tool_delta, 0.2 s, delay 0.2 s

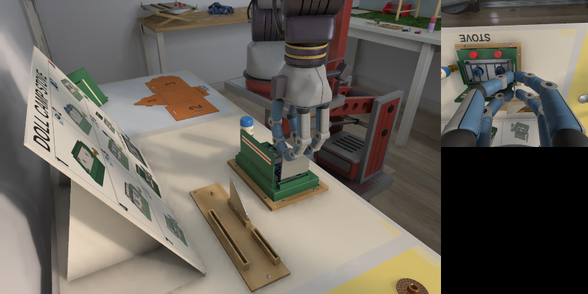R 119 286 470, 0 100 0, 43 0 -90, 0, tips 18 -7 146, 18 6 146, -18 8 146, -18 -8 146. Base. Camera 393, -2 51 86, 100 4 0

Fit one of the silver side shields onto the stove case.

R501501508t500502499i500497498m500495498r500505498
